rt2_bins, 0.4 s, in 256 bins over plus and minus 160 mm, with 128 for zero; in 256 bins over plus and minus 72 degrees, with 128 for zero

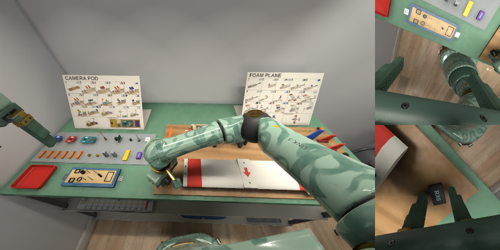R 358 50 31, 0 1 -100, -73 68 1, 36. L 365 342 330, 0 0 -100, 0 -100 0, 110. Base. Head -8 46. Camera 150 -11 564, 69 -10 -72, -14 -99 0

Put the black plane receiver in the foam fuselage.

0 128 128 128 128 128 128 254 128 128 128 128 128 128 0 128 128 128 128 128
